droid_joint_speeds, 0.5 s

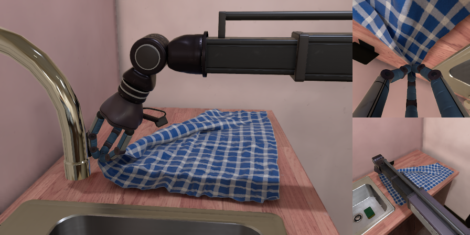R joints 51 137 137 -3 -61 -87, 566 -652 76, 27 -40 -87, 80 60 -3, 2, tips 0 -8 148, 8 4 148, -8 6 149. Torso joints 721. Camera 896 -37 369, -63 -71 -30, -75 66 -1

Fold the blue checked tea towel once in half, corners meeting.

[-0.18, -0.101, -0.101, -0.75, 0.37, 0.53, 1.00, 0.000, 0.000, 0.000, 0.000, 0.000, 0.000, 0.000, 0.000, 0.000, 0.000]
